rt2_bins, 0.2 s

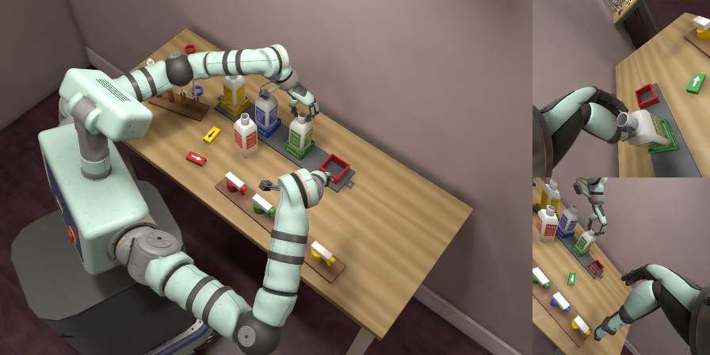R 471 -302 330, 0 0 -100, 91 42 0, 81, tips 13 -10 103, 18 89 104, 3 90 105. L 652 3 180, -2 -2 -100, -67 75 0, 24, tips 12 -22 104, 20 -59 105, 5 -59 105. Base. Camera 75 -755 1385, 27 45 -85, 86 -51 0

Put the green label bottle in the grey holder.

0 128 128 128 128 128 128 0 128 128 128 128 128 128 128 128 128 124 131 145 128 128 125 103 129 137 128 128 120 128 128 120 128 128 128 128
